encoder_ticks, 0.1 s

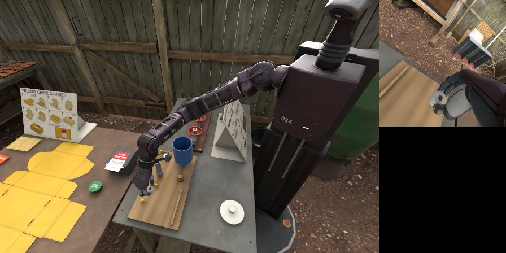R joints 35 48 -31 75 61 -64 -14, 541 -327 119, -13 -5 -99, 92 36 -14, 19, tips 12 24 104, 20 56 106, 5 54 105, -9 36 47, -18 35 43. Torso joints 731. Base. Camera 685 55 758, -54 -54 -65, -69 72 -3
2451,2589,1691,2903,2745,1322,1891,19,12,24,104,20,56,106,5,54,105,-9,36,47,-18,35,43,731,0,0,2048

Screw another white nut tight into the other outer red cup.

2451,2588,1691,2902,2746,1322,1890,5,14,39,100,18,46,102,5,48,103,-9,36,47,-18,34,44,731,2,0,2041
